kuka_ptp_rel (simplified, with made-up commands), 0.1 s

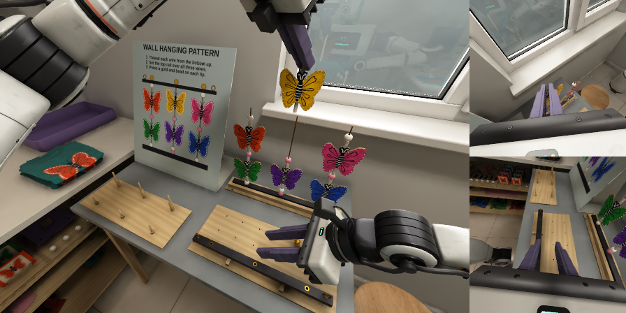R joints 86 45 -104 123 -109 34 9, 401 10 817, 19 67 -72, 96 -26 1, 38. L joints 109 18 -70 71 -93 77 17, 623 -4 1166, 54 -44 -71, -64 -77 0, 8. Torso joints 269. Base. Camera 154 23 1252, 77 21 -60, 26 -96 0

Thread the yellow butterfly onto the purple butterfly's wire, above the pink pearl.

L: PTP_REL {A1 -0.02, A2 -0.48, A3 -0.19, A4 -0.44, A5 -0.04, A6 0.06, A7 0.02}
L: GRIP(0.0)
